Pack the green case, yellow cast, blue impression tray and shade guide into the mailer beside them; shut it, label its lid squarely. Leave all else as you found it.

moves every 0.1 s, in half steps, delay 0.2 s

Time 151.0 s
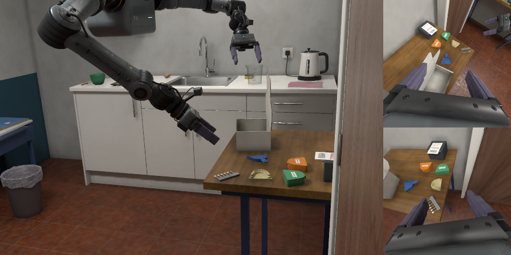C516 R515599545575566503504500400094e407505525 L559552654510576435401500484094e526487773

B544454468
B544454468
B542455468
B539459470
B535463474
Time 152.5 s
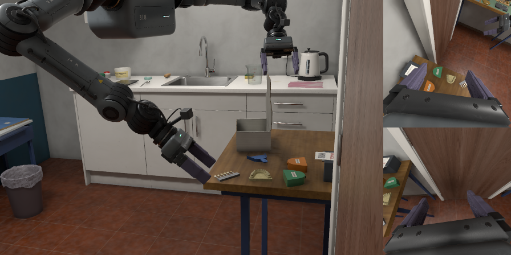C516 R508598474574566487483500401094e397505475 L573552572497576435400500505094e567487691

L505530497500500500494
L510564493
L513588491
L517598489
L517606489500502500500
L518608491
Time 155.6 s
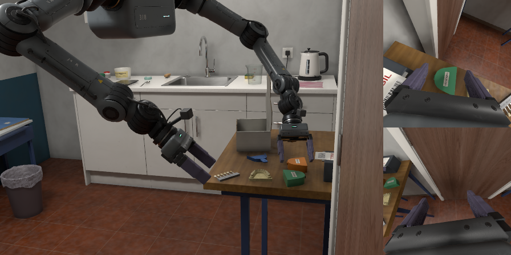C516 R508598474574566487483500401094e397505475 L584627554496576435400500506088e562525652

L500540491
L499532489500498500500
L498518492
L501504497
hold
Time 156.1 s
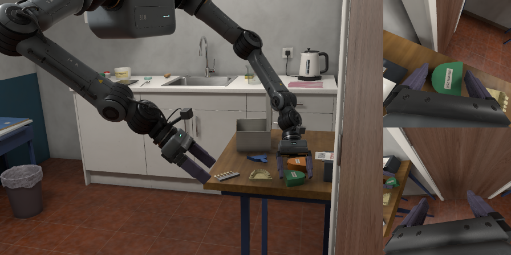C516 R508598474574566487483500401094e397505475 L583641553496575434400500506088e554533641

L501500502500500500472
L500500500
hold
hold
hold
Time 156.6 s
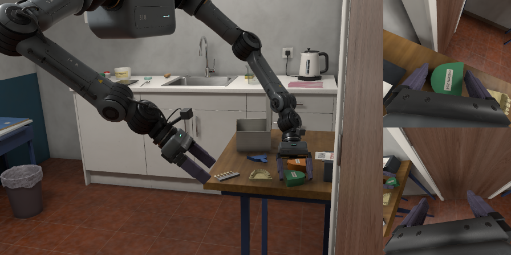C516 R508598474574566487483500401094e397505475 L583642552496575434400500506088e554533640

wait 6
L498502501
hold
hold
L498476501
L493452504502498499500
L479436515500494500500
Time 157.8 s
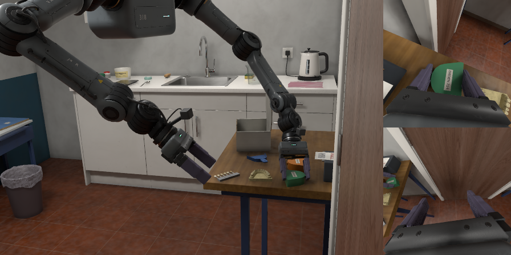C516 R508598474574566487483500401094e397505475 L583641553496575435400499506069e554533640

L454432528500490500500
L439436542500486500500
L435442549498484501500
L440450562498480501500
L451458576498476501500
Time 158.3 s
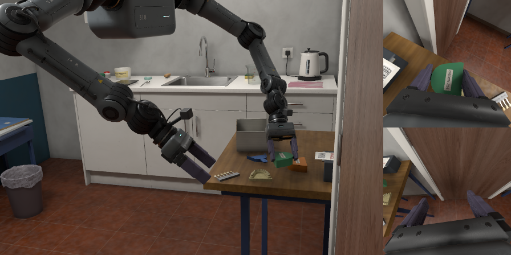C516 R508598474574566487483500401094e397505475 L573624560503576435400500496069e562525662

L462466589498474501500
L471470593500472500500
L477476597500472500500
L483480599500472500500
L485482602500472500500
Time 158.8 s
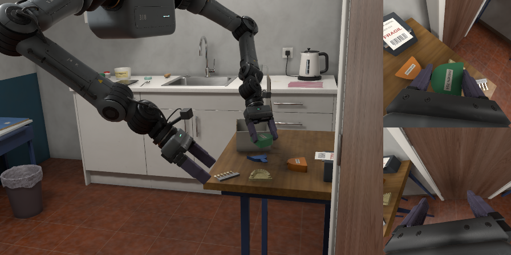C516 R508598474574566487483500401094e397505475 L562614583518576437404500472069e558519688

L485482602500470500500
L486482601500470500500
L487482603499472498500
L492486603499472498500
L497490605500470500500
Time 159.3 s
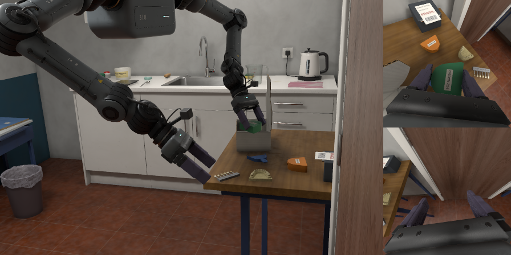C516 R507598474574566487483500401094e397505475 L557608611535576445415500447069e549510708

L508498604500472500500
L519506603500474500500
L536520594499476498500
L548530581499480498500
L547530566500484500500
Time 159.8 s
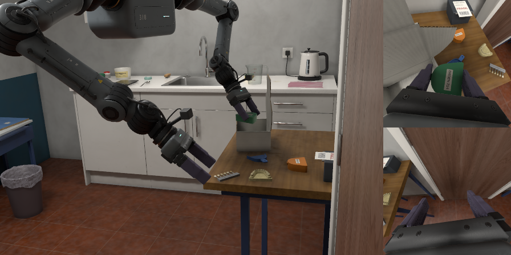C516 R507598474574566487483500401094e397505475 L559608640548576456432500427069e541499720

L538522548500488500500
L522512525
hold
hold
hold
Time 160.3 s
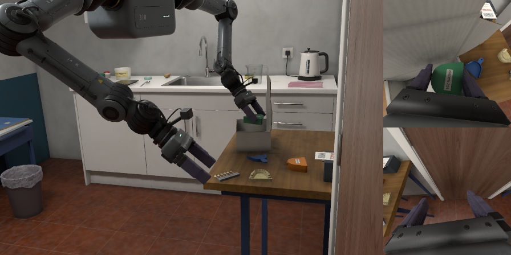C516 R508598474574566487483500401094e397505475 L569613653553575461441500420069e540498722

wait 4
L500526500505500506500
L500556500508500512500e518526478
L502576499510500515500
L502584499513500516500
L498580501510500511500
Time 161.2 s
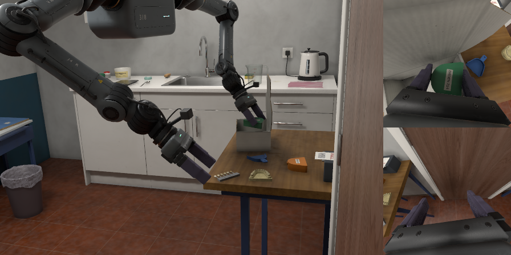C516 R508598474574566487483500401094e397505475 L568619653550579463440500420069e542501719

L500568500505500506500
L499550503
L499532503500500500512
L498516501
hold
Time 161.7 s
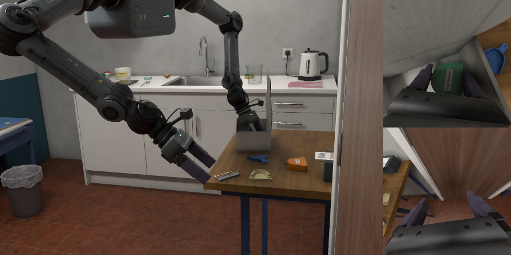C516 R508598474574566487483500401094e397505475 L569639653542585468440500420069e545513711

hold
hold
hold
hold
hold
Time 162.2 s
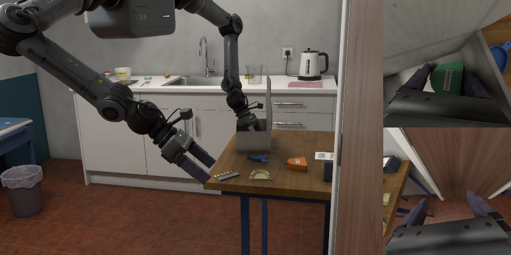C516 R507598474574566487483500401094e397505475 L569641653543584468440500420081e544514710

hold
R512510528500500500490 L500476500
R527520558 L500448500
R537528582 L505424504
R539530586500498500500 L502414499
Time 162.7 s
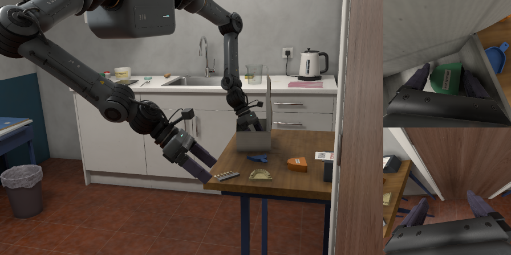C516 R509600478574566487483500401094e398506475 L568637652543585468440500420081e545513711

R541530589 L495412487
R542530591499498498500 L488418472500502500500
R540532592 L476442445496506497500
R539532590 L466466416495510496500
R541530589 L459480402495510496500
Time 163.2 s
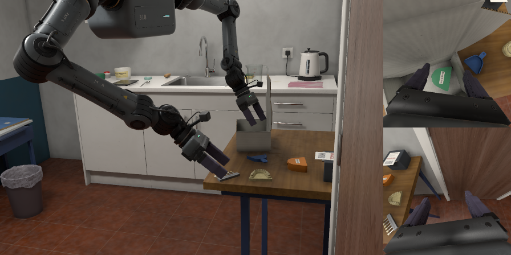C516 R520608502574566488485500401084e407522480 L567615649543584468440500420081e542497720

R541530589500498500500 L462482403495510496500
R542532591 L461484405495510496500e520548461
R542532591501500497500 L463482405495510494500
R542530591501500497500 L468480402495508494500
R540530592500498500500 L473478404495506494500
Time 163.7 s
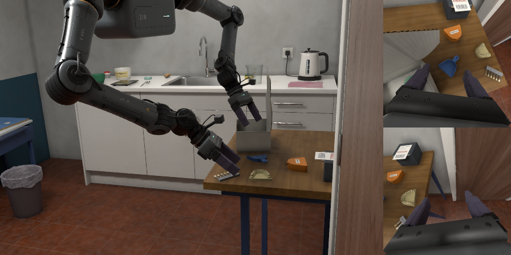C516 R532617527575565489486500401084e420539492 L556609623543581460432500427081e546506714

R542530591 L483474401493506495500
R542532591499498498500 L498470403492504493500
R540530592 L526462415492500493500
R538530588 L551458429492500493500
R537526578 L577454452492500493500e524478486
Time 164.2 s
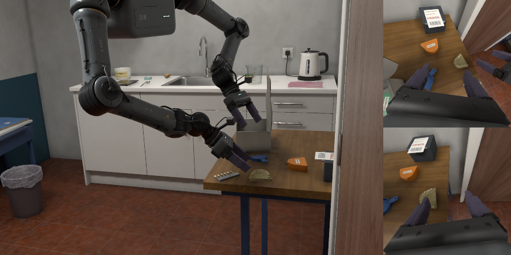C516 R543626553576564490487500401084e434552509 L553602596546575453428500430081e550520700

R531520565 L587454472492502493500e522464500
R516512537500498500500 L592456487494502492500
R505504513 L594458495495502494500
L592458496494502496500
L589460499494502496500
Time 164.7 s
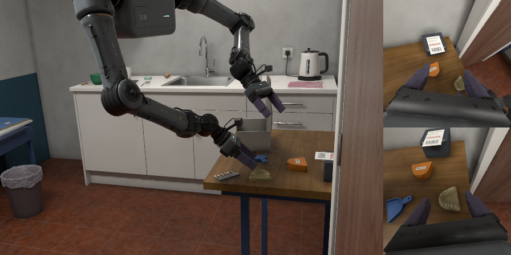C516 R550631569576564490488500401084e445557526 L575590586551569448428501431081e556515696

L577466501495502496500
L558474500
L530486498
L511496499499500498500
hold
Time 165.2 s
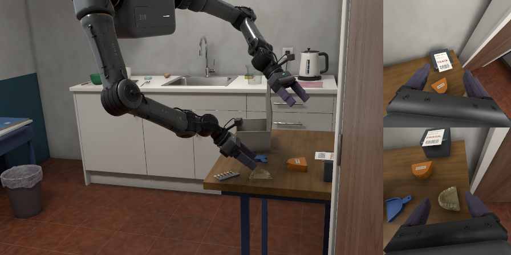C516 R550631569576564491488500401084e445557526 L595581586552565444427500432081e558507699

hold
R512516501500502500500
R524530503500504500500
R527536504
R525536501500502500500
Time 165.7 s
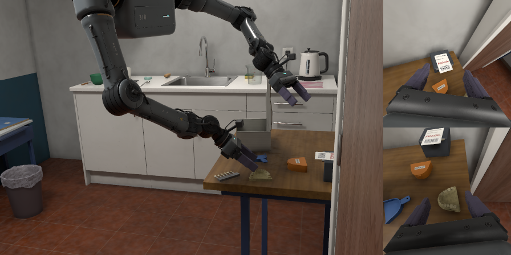C516 R552633569576564490487500401084e446557527 L595581586552564444427500432081e558507699

R519536497
R513528498
R506516499
hold
hold
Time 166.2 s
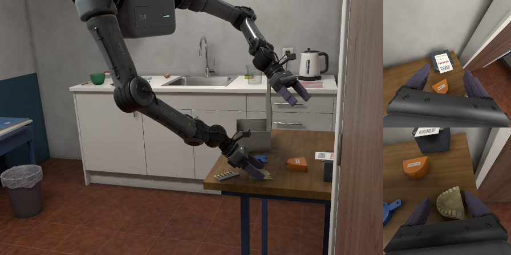C516 R557642569576564489485500401084e453558536 L596581586552564444427500432081e558507699

R500500500500500500471
hold
hold
hold
hold
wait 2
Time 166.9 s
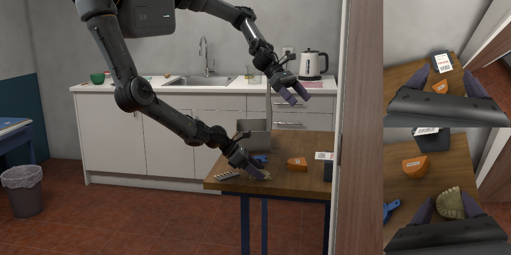C516 R558642569576564489486500401063e453558537 L596581586552564444427500432081e558507699

hold
hold
R500500500500500500490
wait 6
R500476500 L510476497
R498450501500498500500 L524450494
R503426501500490500500 L536426491497500499500
R503410505500482500500 L542414490
R503400510500476500500 L543408487499500498500
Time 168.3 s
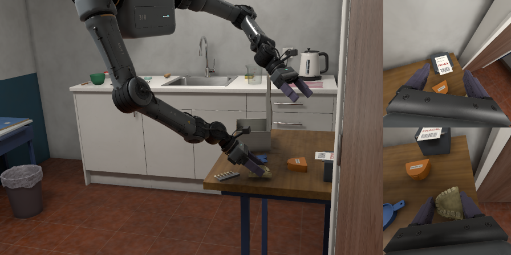C516 R557637569576564489486500401063e452557533 L598575585552564444427500432081e559505699

R504398512502474499500 L541410488
R502398513502472499500 L536424491e515468490
R501400511500470500500 L529442494500500500500
R501398511500470500500 L516468496
R502398513500470500500
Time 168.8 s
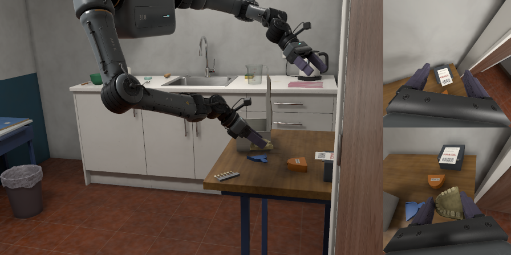C516 R558611572576564506508500400063e448552514 L609552583553563443427500432081e562497698

R499400512500470500500
R501398511502470499500
R502398513503470501500
R500398513501470502500
R499400512501470502500
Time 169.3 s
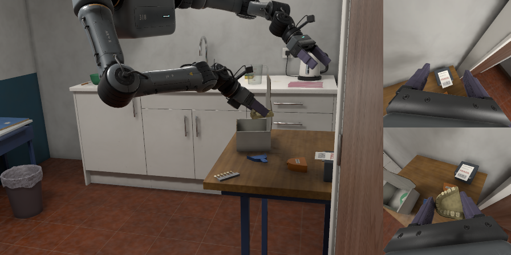C516 R557583575572564527535500406063e450544502 L611548582553563443427500432081e563495697

R498402510500472500500
R500414509500476500500
R500432509501480502500e541466493
R500460504501488502500e524482499
R499486503
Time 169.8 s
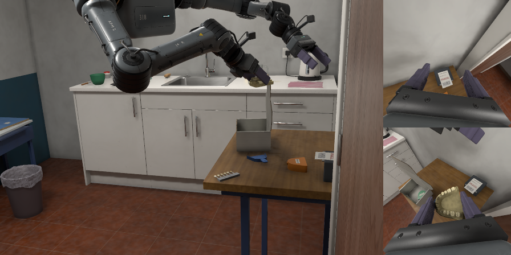C516 R557556578563564544558499419063e461533496 L611548582553563443427500432081e563495697

hold
hold
hold
hold
B500501503
B500502510
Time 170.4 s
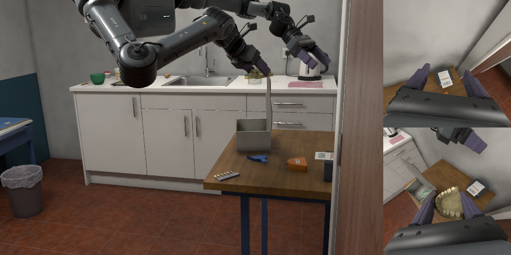C516 R557551579560564548562500422063e464531496 L611548582553563443427500432081e563495697

B500503521
B500504533
B501506544
B501507553
B501508560
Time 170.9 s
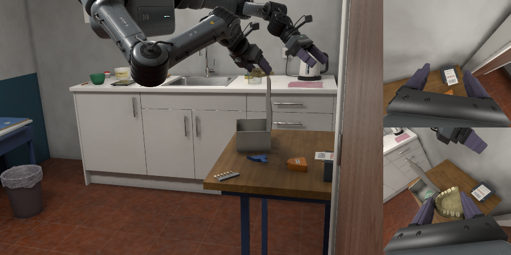C516 R560551588556564552568500427063e472531498 L613548596558563448433500426081e558495705

B500509567
R500500500 B500510572
B501510575
B501511577
B501511577
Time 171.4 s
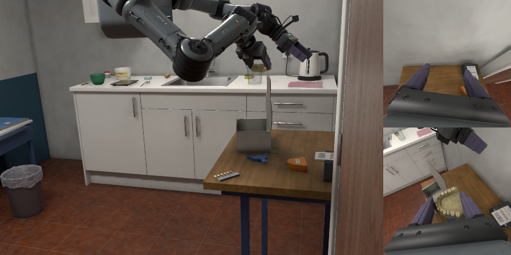C516 R564551621541564565584500446063e500531510 L614548641569563463453500412081e534495732

B501510575
B500509571
B500509566
B501508559
L502500499499500498500 B501507551
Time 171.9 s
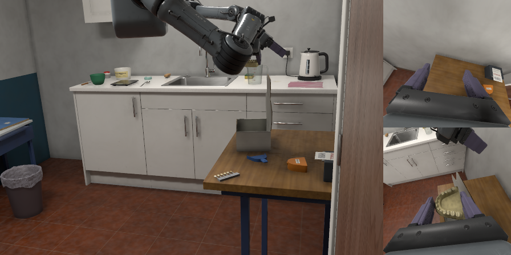C516 R559551657521564574596500472063e529531534 L601548691576563484480500402081e498495756

L502500499 B501506542
B500504531
B500502520
B500501509
hold
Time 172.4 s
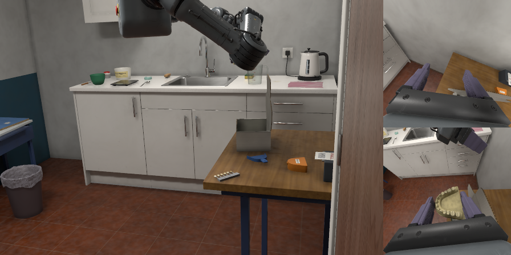C516 R551551677509564576599500488063e543531552 L587548718578562497496500400081e472495765

hold
hold
hold
R505530502
R513562503
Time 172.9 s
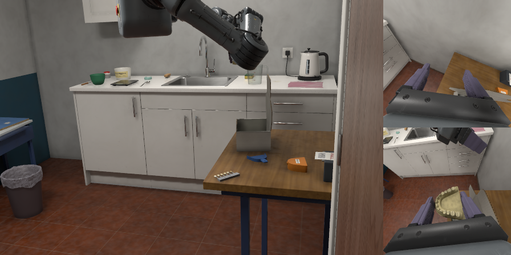C516 R551551678509564576599500489063e544531554 L586548719578562497497500400081e470495766

R517586503
R520598503
R521604505
R521606505
R522606504
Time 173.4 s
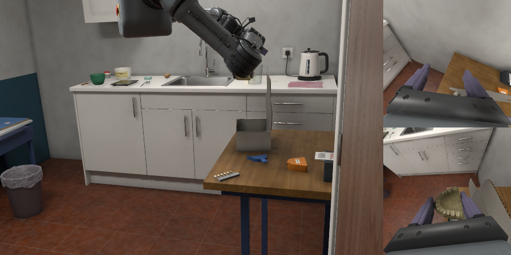C516 R555572679508564576599500489063e539536552 L586548719578562497497500400081e470495766

R521606503
R520604503
R519602506
R518590504
R515572503e484516531
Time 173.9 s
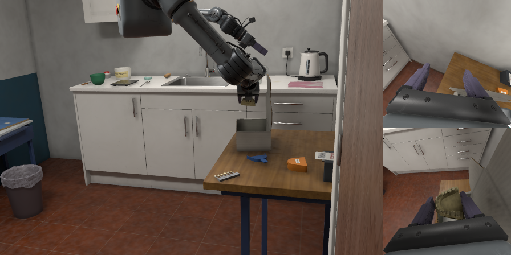C516 R560601680508564576599500489063e533542555 L586548719578562498497500400081e470495766

R510540502
hold
hold
hold
R497522495
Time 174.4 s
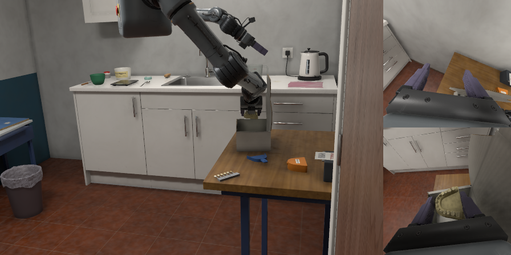C516 R563614681509564576599500489063e530546561 L586548719578562497497500400081e470495766

R497548490
R498568492
R499578498
R498580501
R500574500
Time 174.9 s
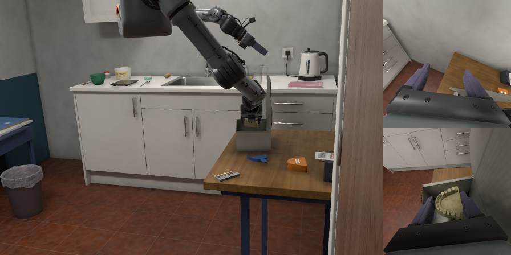C516 R563625679508564576599500489063e528547564 L586548719578562497497500400081e470495766

R502558499
R502538499499500498512
R500518500
hold
hold
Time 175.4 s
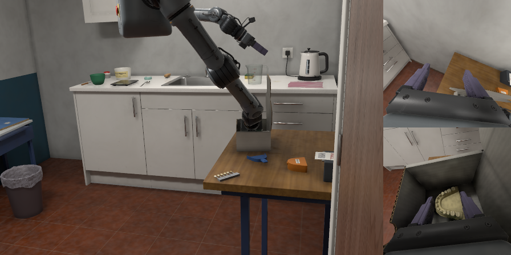C516 R563641679508564576599500489063e525548576 L586548719578562498497500400081e470495766

hold
hold
hold
hold
R500474500
R500444500
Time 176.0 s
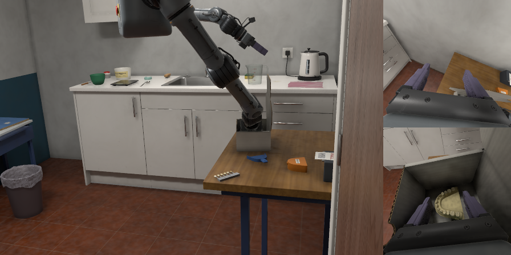C516 R563641679509564576599500489075e525548577 L586548719578562497497500400081e470495766

R501420497
R498408496501498502467
R492410479498496501500
R485424456498494501500
R474456426496490502500
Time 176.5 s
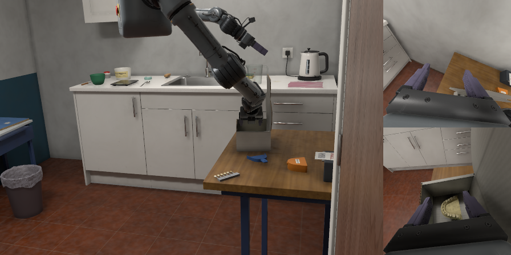C516 R562622679508564576599500490075e528547564 L586548719578562497497500400081e470495766

R467484405494486501500
R463496396494484501500
R462498394496484500500
R469502395496484500500
R477508393494484501500
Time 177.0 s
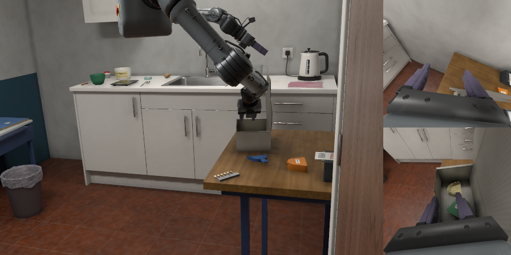C516 R555613655500568573600499500042e530541541 L586548719578562497497500400081e470495766

R489516391494484501500
R504524393494486501500
R520534398494486501500
R532544405496486500500
R543550413495486498500
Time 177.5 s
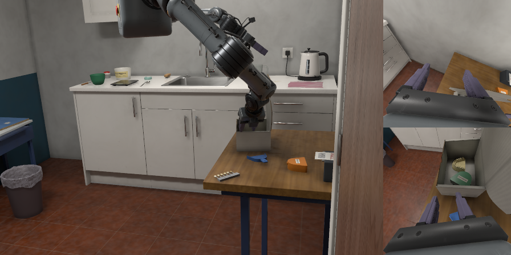C516 R552617626490572568599500514042e528531521 L586548719578562497497500400081e470495766

R548550422495488498500
R542542436496490500500
R533532450496494500500
R519518472
R504506491
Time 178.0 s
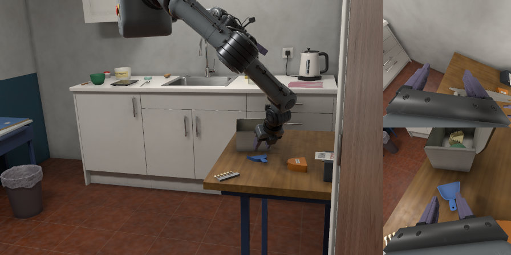C516 R563630604483575564597500525042e531528521 L586548719578562498497500400081e470495766

R497502499500498500500
hold
hold
R502518504500498500500
R502534508500494500500e517508534
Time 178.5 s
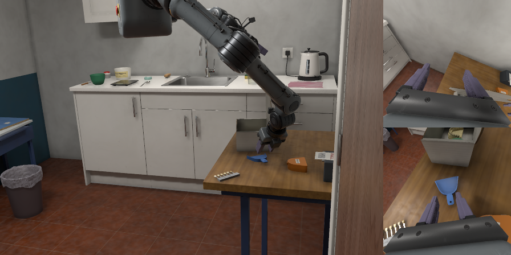C516 R564631602483575563596500526042e532528523 L586548719578562497497500400081e470495766

R499538512e521506537
R501536511500498500500e515506535
R496534511e511508530
R497526513e508506525
R499514507
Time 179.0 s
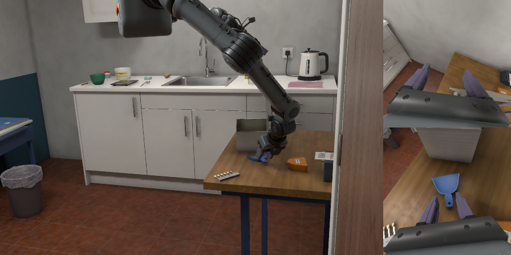C516 R564640604480575563596500529042e536530530 L586548719578562497497500400081e470495766

hold
hold
R499500498499500498471
hold
R500500500
